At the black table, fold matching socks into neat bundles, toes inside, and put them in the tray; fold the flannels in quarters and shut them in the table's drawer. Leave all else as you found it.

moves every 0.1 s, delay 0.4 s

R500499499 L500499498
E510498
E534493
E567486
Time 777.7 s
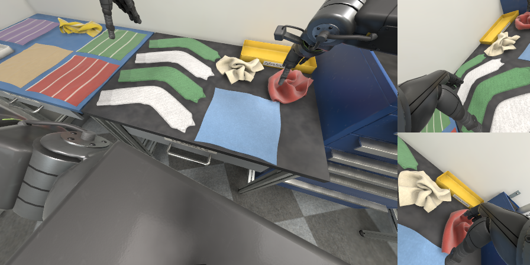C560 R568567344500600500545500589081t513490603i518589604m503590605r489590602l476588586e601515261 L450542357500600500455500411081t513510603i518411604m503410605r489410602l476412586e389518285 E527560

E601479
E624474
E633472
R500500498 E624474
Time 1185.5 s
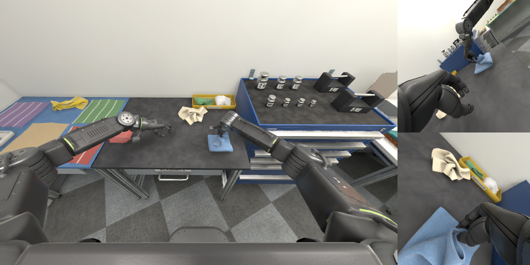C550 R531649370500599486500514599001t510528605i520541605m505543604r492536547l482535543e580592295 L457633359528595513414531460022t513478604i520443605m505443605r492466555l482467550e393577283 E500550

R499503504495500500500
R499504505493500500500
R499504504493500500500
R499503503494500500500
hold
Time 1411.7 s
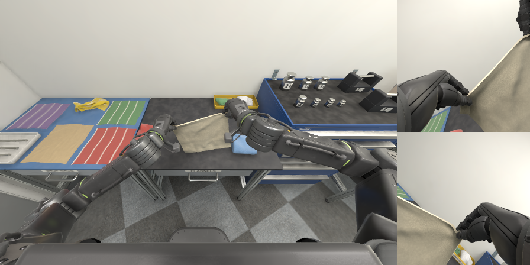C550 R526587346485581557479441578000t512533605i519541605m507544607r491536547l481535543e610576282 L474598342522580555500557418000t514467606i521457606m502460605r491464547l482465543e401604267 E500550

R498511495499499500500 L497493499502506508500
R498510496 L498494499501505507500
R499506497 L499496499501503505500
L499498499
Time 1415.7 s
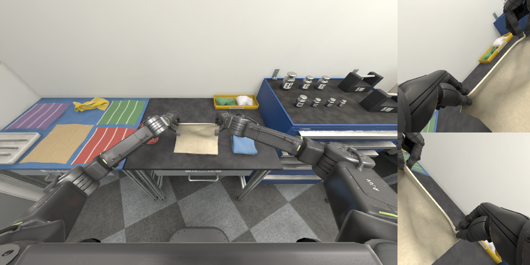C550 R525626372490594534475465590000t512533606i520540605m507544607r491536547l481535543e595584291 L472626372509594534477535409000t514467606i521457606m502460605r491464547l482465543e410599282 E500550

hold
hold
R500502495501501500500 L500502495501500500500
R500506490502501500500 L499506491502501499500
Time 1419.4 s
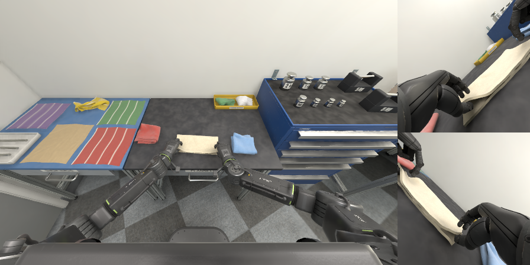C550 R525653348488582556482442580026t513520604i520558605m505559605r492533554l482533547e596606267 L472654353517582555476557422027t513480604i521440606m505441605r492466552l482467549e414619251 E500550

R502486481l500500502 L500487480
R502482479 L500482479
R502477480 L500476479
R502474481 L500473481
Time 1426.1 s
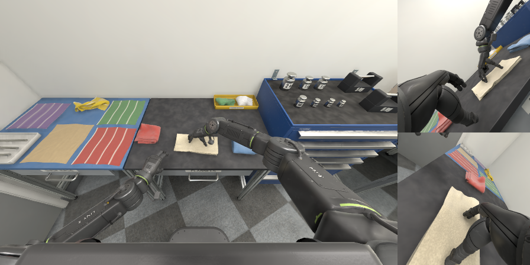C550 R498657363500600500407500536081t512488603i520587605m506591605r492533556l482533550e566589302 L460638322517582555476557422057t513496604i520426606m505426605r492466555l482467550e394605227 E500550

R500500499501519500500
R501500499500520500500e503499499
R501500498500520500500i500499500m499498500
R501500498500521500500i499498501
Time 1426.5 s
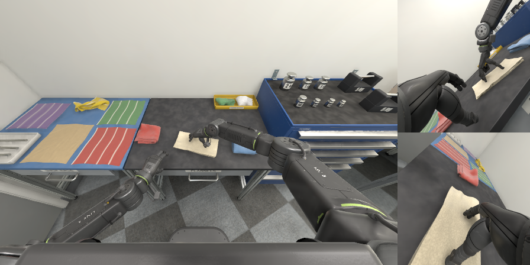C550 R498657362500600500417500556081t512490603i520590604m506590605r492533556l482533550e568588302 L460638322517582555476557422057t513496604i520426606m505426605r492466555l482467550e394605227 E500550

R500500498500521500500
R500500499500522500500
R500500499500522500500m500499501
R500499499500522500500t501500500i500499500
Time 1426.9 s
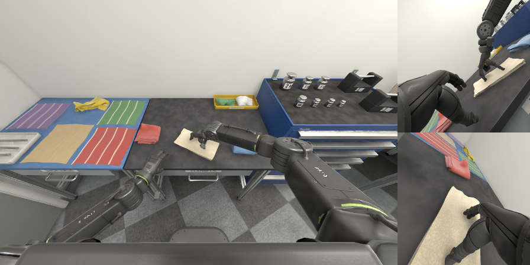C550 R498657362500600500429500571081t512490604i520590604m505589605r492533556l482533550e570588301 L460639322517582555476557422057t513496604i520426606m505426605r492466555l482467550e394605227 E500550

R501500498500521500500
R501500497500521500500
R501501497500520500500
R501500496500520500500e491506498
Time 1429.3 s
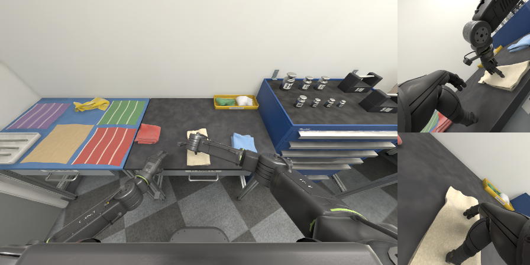C550 R499657356500600501522499598081t514494604i520588604m505589605r492533556l482533550e559600295 L460639322517582555476557422057t513496604i520426606m505426605r492466555l482467550e394605227 E500550

hold
hold
Rt500500499m500498501
hold
hold
Rt500501500
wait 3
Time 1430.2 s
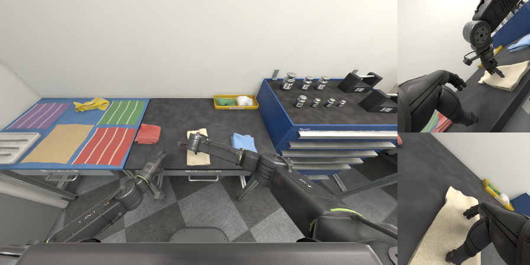C550 R499657356500600501522499598081t513495603i520588604m505589606r492533556l482533550e559600295 L460639322517582555476557422057t513496604i520426606m505426605r492466555l482467550e394605227 E500550

hold
hold
Rt499501501
Rm500499500
hold
Rt500500499
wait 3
Rm500498500
Rt500500501
hold
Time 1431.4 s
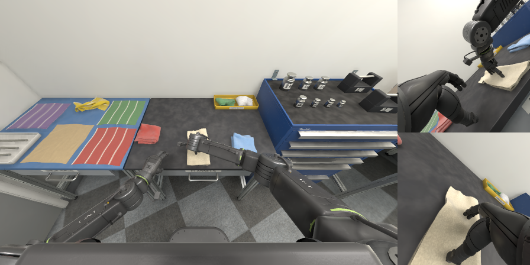C550 R499657356500600501522499598081t513494603i520588604m505589605r492533556l482533550e559600295 L460639322517582555476557422057t513496604i520426606m505426605r492466555l482467550e394605227 E500550

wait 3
Rm500499500
hold
hold
R501500497t501500499
R501500495
R501500493
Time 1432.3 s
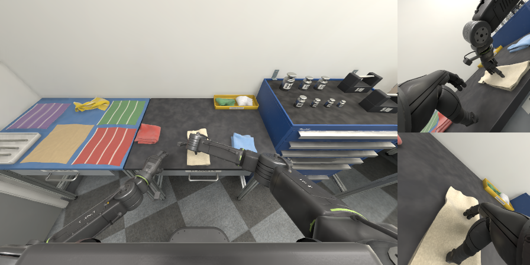C550 R499657356500600501522499598081t513494604i520588604m505588605r492533556l482533550e559600295 L460639322517582555476557422057t513496604i520426606m505426605r492466555l482467550e394605227 E500550

R500500492
R500500491e503500501
R500500491
R501500492m500500501
R501500493
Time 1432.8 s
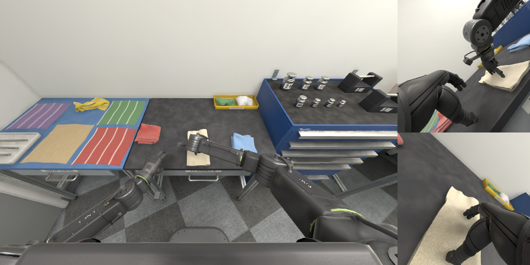C550 R499657355500600501522499598081t514495603i520588604m505588605r492533556l482533550e560601295 L460639322517582555476557422057t513496604i520426606m505426605r492466555l482467550e394605227 E500550

hold
Rt499500501
Rm500498500
Rt499500500i500499500
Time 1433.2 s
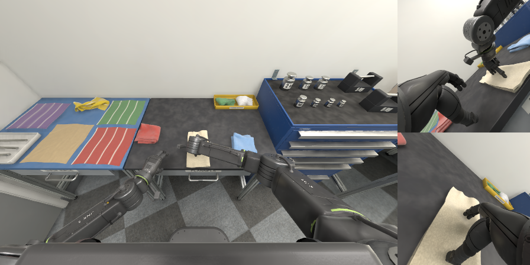C550 R499657352500600501522499598081t514495603i520588604m505590605r492533556l482533550e561600295 L460638322517582555476557422057t513496604i520426606m505426605r492466555l482467550e394605227 E500550

Ri500498501
Rm500498500
Ri500499500
hold
hold
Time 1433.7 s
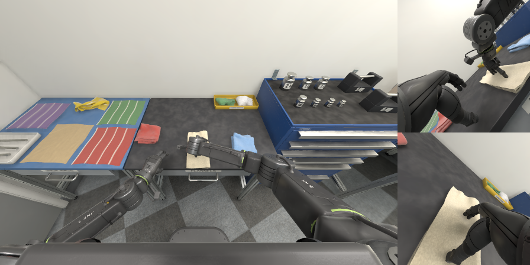C550 R499657352500600501522499598081t513494603i520588605m505589605r492533556l482533550e561600295 L460638322517582555476557422057t513496604i520426606m505426605r492466555l482467550e394605227 E500550

hold
Ri500498500
Ri500497501
R501496499500499500500t499511503i500490502m500494500
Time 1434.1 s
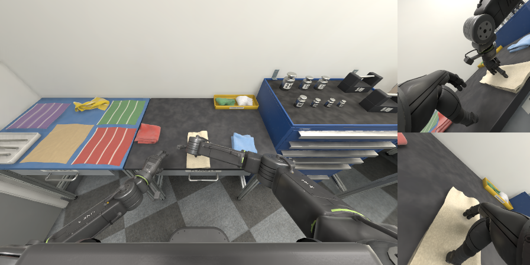C550 R499657352500600501522499598081t513494603i520586604m505588605r492533556l482533550e561600295 L460638322517582555476557422057t513496604i520426606m505426605r492466555l482467550e394605227 E500550

R501488498501498500500t499510502i500491501m500488500 L502500499
R502481499502496500500i500494500m500488500 L503500499
R502477499503495500500i500497500m500495500 L504501499
R503477498504493500500t500498500i500501500 L505501499
R504480496506492500500t501504500i500496500m500497500r500500499l500500499 L506502499
R506483492508490500500t501500500i500498500m500497500r500501500l500499500 L508502499500501500500
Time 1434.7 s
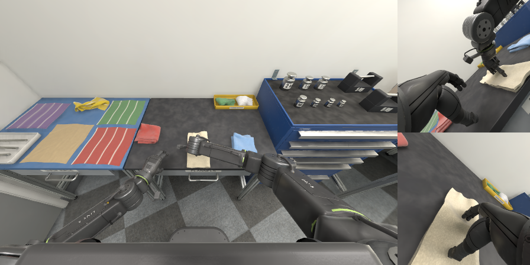C550 R499654352500600501520498598062t512503605i520578606m505578605r492533556l482533550e563600295 L460639322517582555476557422057t513496604i520426606m505426605r492466555l482467550e394605227 E500550

R508485487510489500500t500502500i500499500m500498500 L509503499
R511486481512488500500t500508500i500496500m500495500r500500499l500500499e530496493 L511503499500502500500
R513487476513487500500t500501500i500499500m500499500r500499500l500501500 L512504498
R514489473513487500500t500506500i500496500m500496500r500500499l500501499 L514504499
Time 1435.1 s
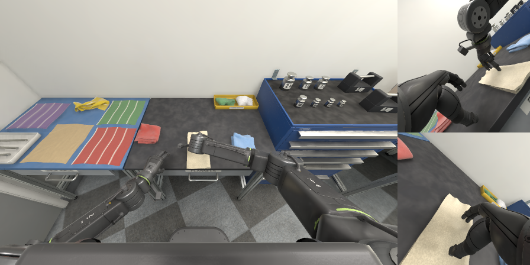C550 R500647351500600509510491599057t513505605i520575605m505575605r492534555l482533550e568598295 L462639322518582555475557422057t513496604i520426606m505426605r492466555l482467550e395606227 E500550

R515491471513487500500t500495500i500501500m500502500r500500501l501500501 L515505499500501500500
R515494471513487500500 L516505499500502500500
R514497474513488501500 L517506499e509508507
R512500476512488502500 L518506500500502500500
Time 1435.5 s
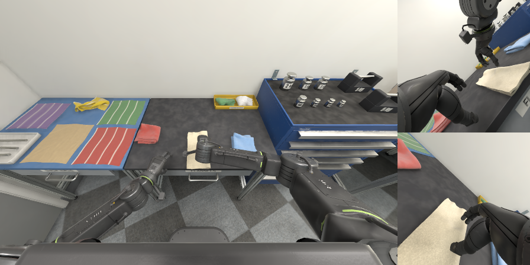C550 R503643345498598521497479598052t513509605i520573606m505572605r492534555l482533549e578597292 L465641322518582554474557422057t513496604i520426606m505426605r492466555l482467550e397609228 E500550

R510502479511490502500 L519507501
R509505480510490503500 L520508502
R509507482509491503500 L521509503500501500500
R509509484509492503500e517500484 L521508504500502500500
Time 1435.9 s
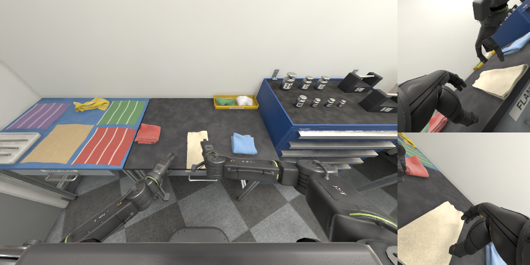C550 R508642336493593536483463591057t513505605i520574605m505574605r492534556l483533550e588598286 L471643322519582554473557423057t513496604i520426606m505426605r492466555l482467550e400611230 E500550

R508510485509492502500e515500486 L521508504
R507511486508493502500 L521508504
R506512488508493502500 L520508504500501500500
R506512489507494502500 L519507504
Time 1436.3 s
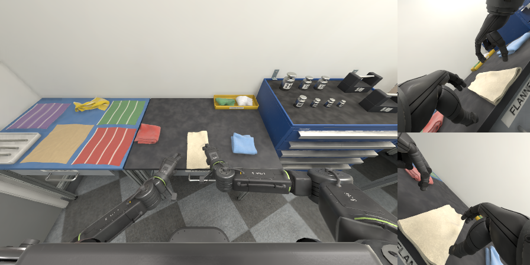C550 R511644331486588545476453585057t513504605i520574605m505574605r492534556l483533550e595598280 L478646324520582554472557423057t513496604i520426606m505426605r492466555l482467550e406616232 E500550

R505512490506494502500 L517506504
R504510492505496502500 L514504503500501500500
hold
L503501500
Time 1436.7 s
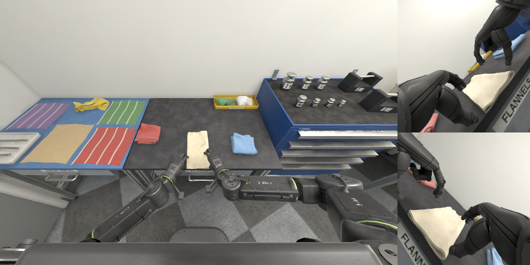C550 R512647328481584551471446579057t513504605i520574605m505574605r492534556l483533550e599599276 L483649325520582553471557423057t513496604i520426606m505426605r492466555l482467550e411619234 E500550

hold
hold
hold
hold
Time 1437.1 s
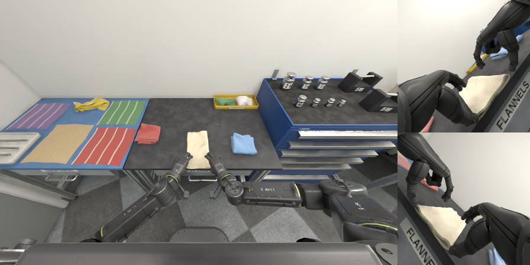C550 R513650326478582553469442576057t513504605i520574605m505574605r492534556l483533550e600600274 L487650326521582553470557423057t513496604i520426606m505426605r492466555l482467550e414620235 E500550

hold
L499500499
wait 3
Le497498503
Le488493515
Le479487529
Le473481541
Le473477547
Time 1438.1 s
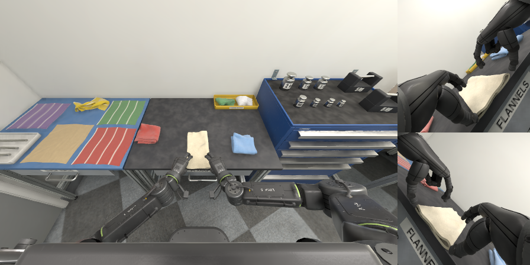C550 R513650326478582553469442576057t513504605i520574605m505574605r492534556l483533550e600600274 L487650326521582553470557423057t513496604i520426606m505426605r492466555l482467550e414620235 E500550

Le476474549
Le481473550
Le485471550
Le490470550
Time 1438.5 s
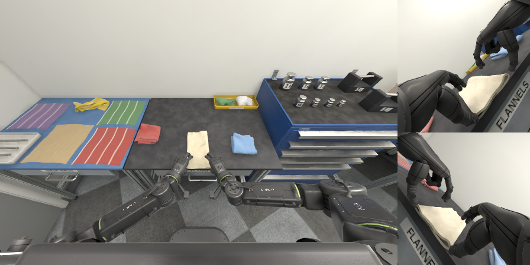C550 R513650326478582553469442576057t513504605i520574605m505574605r492534556l483533550e600600274 L487650326521582553470557424057t513496604i520426606m505426605r492466555l482467550e407616246 E500550

Le494469549
Le498471544
hold
hold
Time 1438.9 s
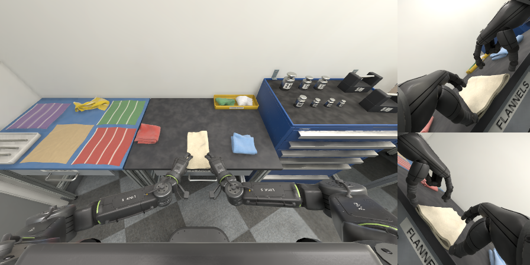C550 R513650326478582553469442576057t513504605i520574605m505574605r492534556l483533550e600600273 L487650326521582554471558424057t513496604i520426606m505426605r492466555l482467550e401607262 E500550

hold
L500499499500500500500
hold
hold
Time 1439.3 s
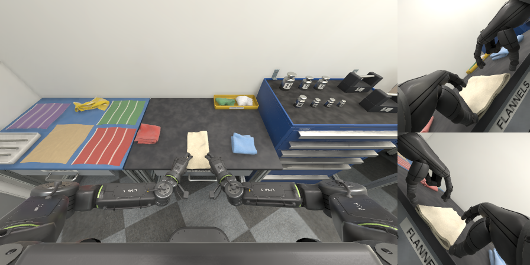C550 R513650326478582553469442576057t513504605i520574605m505574605r492534556l483533550e600600273 L487650326521582553470557424057t513496604i520426606m505426605r492466555l482467550e401600272 E500550

R501504499 L500504499
R502509498 L499509498e503502501
R502515497 L499515497e504504500
R501518497 L499518497
R501520498 L500520498
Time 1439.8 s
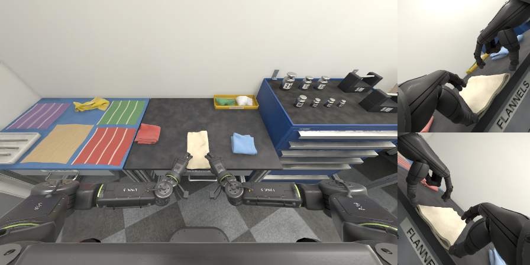C550 R513650326478582553469442576057t513504605i520574605m505574605r492534556l483533550e600600273 L487651326521582553470557424057t513496604i520426606m505426605r492466555l482467550e401600272 E500550

R500520498 L500520498
R500519498 L500519498
R500516498 L500517498
R500513499 L500513499
